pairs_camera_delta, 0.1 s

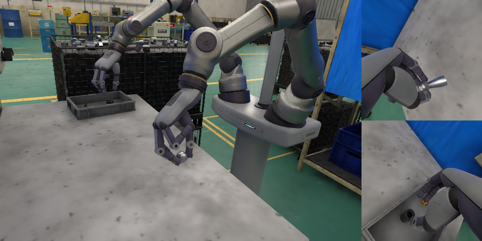R -292 -131 1043, -6 92 39, -54 30 -79, 45, tips 16 21 137, 25 82 138, 6 82 138, -11 31 88. L 1 80 592, 26 94 20, 88 -32 35, 19, tips 17 -33 136, 24 -68 138, 6 -68 138, -11 -28 71. Camera 405, 6 -92 -39

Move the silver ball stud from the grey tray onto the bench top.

R: grip=-1 thumb thumb_x=+0 thumb_y=+0 thumb_z=+0 index index_x=+0 index_y=+0 index_z=+0 middle middle_x=+0 middle_y=+0 middle_z=+0 ring ring_x=+0 ring_y=+0 ring_z=+0 | L: position x=+9 y=-5 z=-4 rotation rx=-7.4 ry=+2.1 rz=-3.8 grip=-15 thumb thumb_x=+1 thumb_y=-19 thumb_z=-6 index index_x=-1 index_y=+11 index_z=-3 middle middle_x=+0 middle_y=+9 middle_z=-4 ring ring_x=+0 ring_y=+1 ring_z=+1
